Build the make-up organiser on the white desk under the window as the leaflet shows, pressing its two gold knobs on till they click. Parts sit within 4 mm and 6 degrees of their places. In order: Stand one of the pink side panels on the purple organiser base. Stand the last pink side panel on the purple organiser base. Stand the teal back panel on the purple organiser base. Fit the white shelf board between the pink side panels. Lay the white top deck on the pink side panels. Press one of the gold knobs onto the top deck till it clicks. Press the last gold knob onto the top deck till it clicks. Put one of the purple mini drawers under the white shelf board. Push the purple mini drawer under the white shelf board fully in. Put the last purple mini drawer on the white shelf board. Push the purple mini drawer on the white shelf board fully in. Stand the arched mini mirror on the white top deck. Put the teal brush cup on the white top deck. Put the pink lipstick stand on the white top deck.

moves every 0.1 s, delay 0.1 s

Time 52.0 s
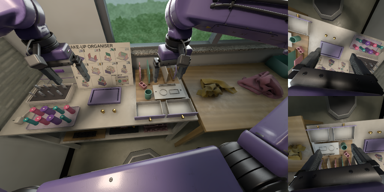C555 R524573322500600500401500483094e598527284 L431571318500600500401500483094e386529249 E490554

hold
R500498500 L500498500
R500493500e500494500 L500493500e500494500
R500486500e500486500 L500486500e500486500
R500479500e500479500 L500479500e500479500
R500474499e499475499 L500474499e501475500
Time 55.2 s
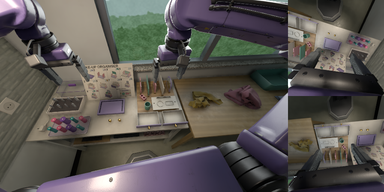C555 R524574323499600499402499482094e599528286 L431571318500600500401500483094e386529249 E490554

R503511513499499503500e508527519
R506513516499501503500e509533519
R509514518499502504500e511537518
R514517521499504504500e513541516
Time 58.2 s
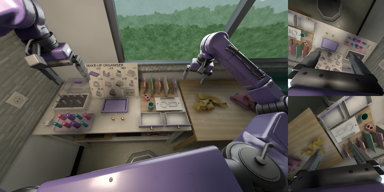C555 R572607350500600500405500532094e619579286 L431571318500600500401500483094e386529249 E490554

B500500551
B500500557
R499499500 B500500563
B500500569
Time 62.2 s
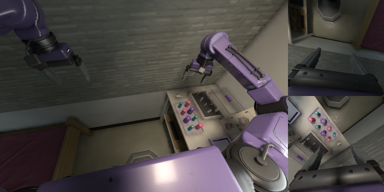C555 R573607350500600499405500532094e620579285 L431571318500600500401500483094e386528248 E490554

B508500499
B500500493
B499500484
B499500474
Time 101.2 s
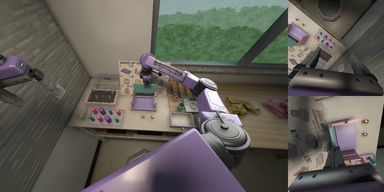C555 R506641371500600501493501400005e576597327 L411570297500600500409500457094e386528218 E474554

R500535499e498515495
R500526500e499511496
R500517500
R500508500
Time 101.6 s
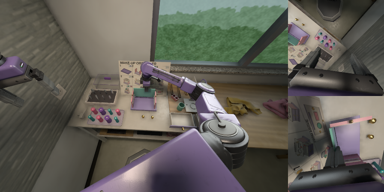C555 R506654371500600500493500400005e576603325 L411570297500600500409500457094e386528218 E474554

R500504499
hold
hold
hold
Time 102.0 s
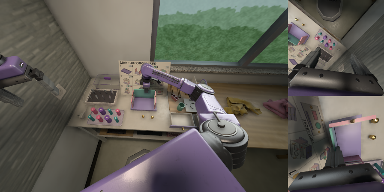C555 R506656371500600501493501400005e576604324 L411570297500600500409500457094e386528218 E474554

R500500500
R500501500500501499500
R499503500
R499504499
R499505499
R500506499
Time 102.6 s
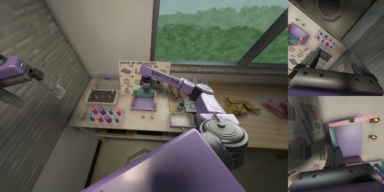C555 R505657371501600501492501400005e575604324 L411570297500600500409500458094e386528218 E474554

R500506500
R500507500
R500506500
R500506500
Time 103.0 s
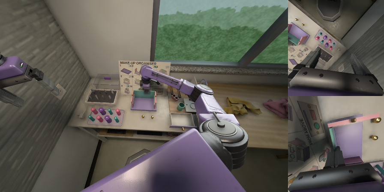C555 R505660370501600501493501400005e575605324 L411570297500600500409500458094e386528218 E474554

R500505500
hold
hold
hold
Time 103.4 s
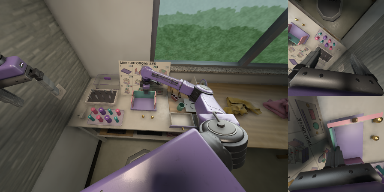C555 R505661371500600501493501400005e575605324 L411570297500600500409500457094e386528218 E474554

hold
R500501500
R501500500500500500523
hold
hold
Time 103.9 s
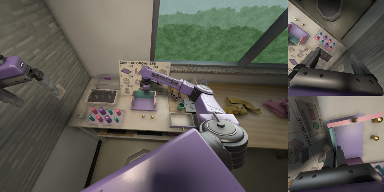C555 R505661371500600501493501400025e575605324 L411570297500600500409500457094e386528218 E474554

hold
hold
hold
R500494500e499500500
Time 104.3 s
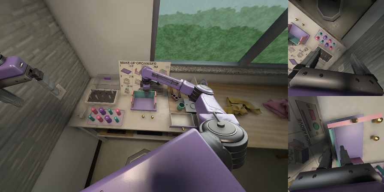C555 R505661371500600501493501400028e576605324 L411570297500600500409500457094e386528218 E474554

R501486500e500497501
R503475501500502500500e503492502
R507468502500504500503e507487503
R518472505500510500500e514486501
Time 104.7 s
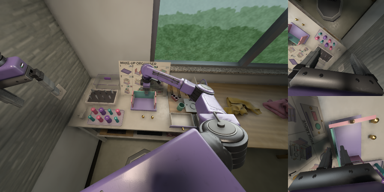C555 R506656371500600501491501400028e576604324 L411571297500600500409500458094e386528218 E474554

R532481507500516500500e524486496
R549490512500525500500e535482491
R562494515500531501500e542478486
R571496518500536501500
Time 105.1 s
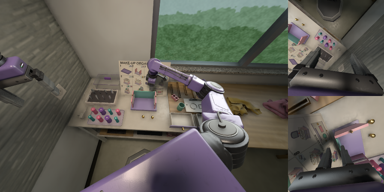C555 R519649374500600501469501405031e584599323 L411570297500600500409500458094e386528218 E474554

R574496518500539501500
R575496518500540501500
R576497519501540501500e531482479
R577499519501539500500e525485481
